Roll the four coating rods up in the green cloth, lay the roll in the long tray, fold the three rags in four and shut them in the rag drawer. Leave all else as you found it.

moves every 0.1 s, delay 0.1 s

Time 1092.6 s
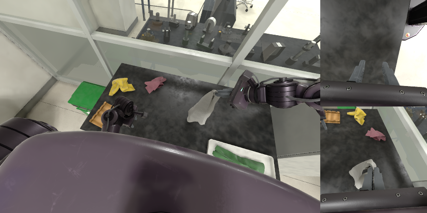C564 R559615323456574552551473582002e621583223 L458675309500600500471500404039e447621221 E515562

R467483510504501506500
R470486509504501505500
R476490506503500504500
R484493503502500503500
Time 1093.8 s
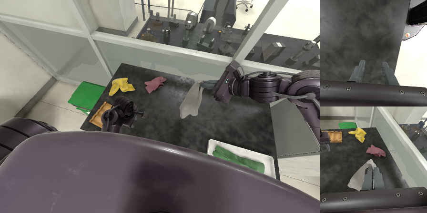C564 R543607328449564557554472579002e616591232 L458675309500600500471500404039e447621221 E515562

L512498512504501498500
L520497518506501497500
L527496523509502496500
L534495527510503495500
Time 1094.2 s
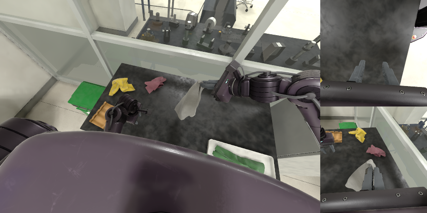C564 R543607328449564557554472579002e616591232 L465674316504600507470508405039e445623224 E515562

L541493529511504493500
L546492529512505492500
L550492526512505492500
L553493522511505491500e484503534
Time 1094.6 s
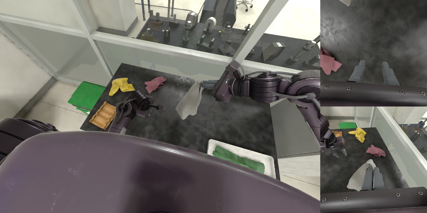C564 R542607328449564557554472579002e616591232 L484671329514596523466527410039e439625234 E515562

L553495518511506490500e483501537
L553497515510507488500e481499539
L552499511510507486500e479495542
L547501508508507484500e477491542
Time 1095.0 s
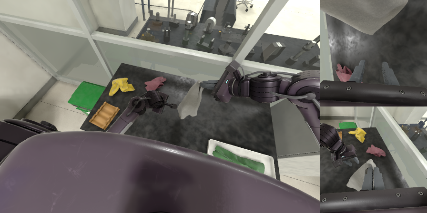C564 R542607328449564557554472579002e616591232 L511669337534586537464549421039e428625255 E515562

L538503504505507483500e477487542
L527506500502507483500e477484540
L515510498498506484500e477481538
L503513497495506485500e477478536
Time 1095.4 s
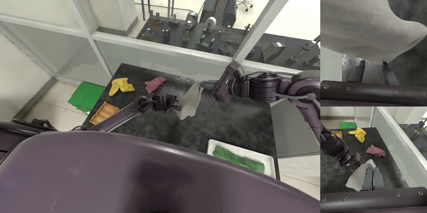C564 R542607328449564557554472579002e616591232 L524672338555575537469559426039e420620268 E515562

L492513498492506487500e477475533
L483513498490504488500e479474529
L475511499488503489500e480473525
L468508500487502491500e481473521
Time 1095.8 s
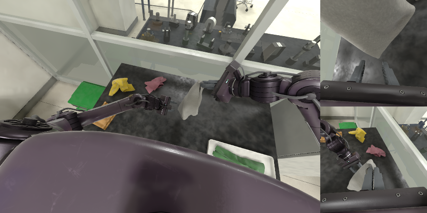C564 R542607328449564557554472579002e616591231 L518679338572566522475553419039e408607284 E515562

L464505502486501492500e483474518
L461503502486500493500e485475515
L459500503486500495500e486476512
L458498503486499496500e487478510
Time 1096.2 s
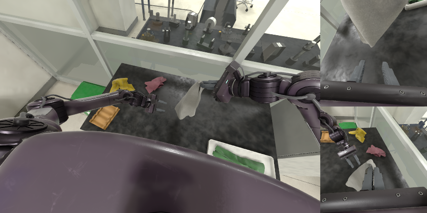C564 R542607328449564557554472579002e616591231 L503681339578562509480539410039e401598289 E515562

L461496502487498496500e488481507
L464495502488498497500e491483505
L468494502490498498500e493485504
L473494501492498498500e494488503
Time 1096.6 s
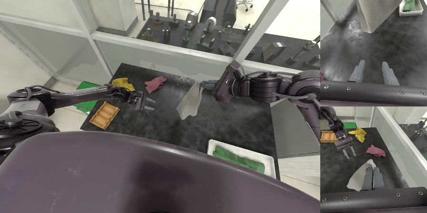C564 R543607328449564557554472579002e616591231 L486679341581559500484522404039e395588292 E515562

L478495500493498498500e496491502
L485495500495499499500e498494502
L492496499497499499500e499497502
L497498499e501500501
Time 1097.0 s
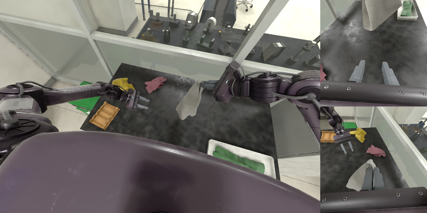C564 R543607328449564557554472579002e616591231 L477677341582557497487513402039e393584292 E515562

L499499499
hold
hold
hold
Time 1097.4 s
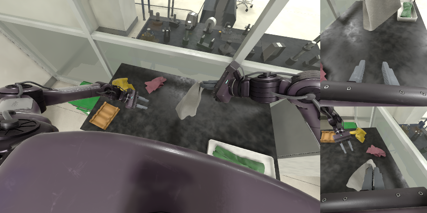C564 R542607328449564557554472579002e616591231 L477677341583556497487512402039e392584292 E515562

E495499
E476494
E453487
E440484
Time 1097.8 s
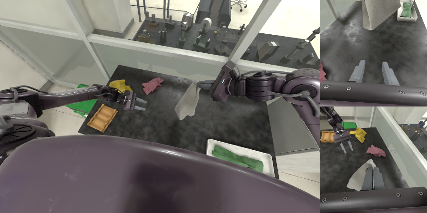C562 R534608331444564553547472584002e616591241 L467677339583556504496513401039e387584282 E510561

E450486
hold
hold
hold
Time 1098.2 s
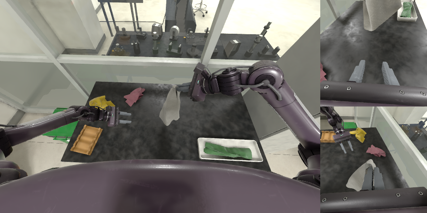C560 R517608335436564543532472590002e612592260 L450678331581556517512513402039e380585263 E500558

hold
hold
hold
hold
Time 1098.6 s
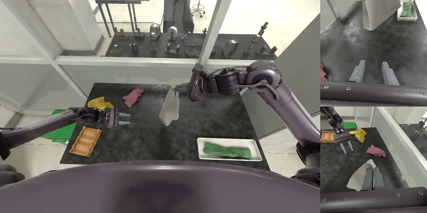C560 R516609335436564542532472591002e612592261 L449678331581556518513513402039e380585262 E500558

hold
R501500500501501499500
R502500502502501497500
R503500504504502495500
R504501507505503493500
R505500509507504492500
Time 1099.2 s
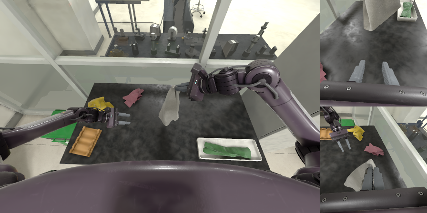C560 R516609337440566545532468589002e611592262 L449678331581556518513513402039e380585262 E500558

R506500510508505490500
R507500510508505490500
R507501510508505490500
R506501510508505490500
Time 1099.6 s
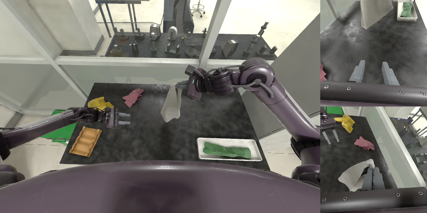C560 R519609341452568556532454583002e610592266 L449678331581556518513513402039e380585262 E500558

R506500510508505490500
R506500510508505490500
R507500510507505490500
R507499509507504490500
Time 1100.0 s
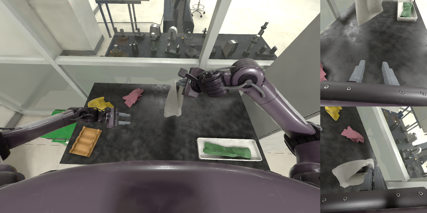C560 R521610347468567567530440574002e607592270 L449678331581556518513513402039e380585262 E500558

R506499509508504489500
R506500509508505490500
R506499510508505490500
R507499510508505490500
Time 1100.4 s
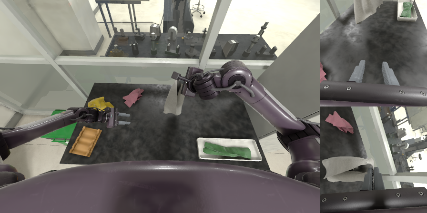C560 R524610352485562577523426563002e603593274 L449678331581556518513513402039e380585262 E500558

R506498509508504490500
R506498509508504490500
R507498509508505490500
R506498507507504491500
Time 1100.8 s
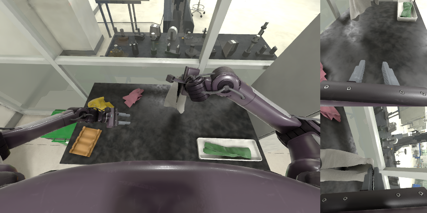C560 R526610357498554584516417554002e604590275 L449678331581556518513513402039e380585262 E500558

R505498506506503493500
R504498504505502495500
R503498502503501497500
hold
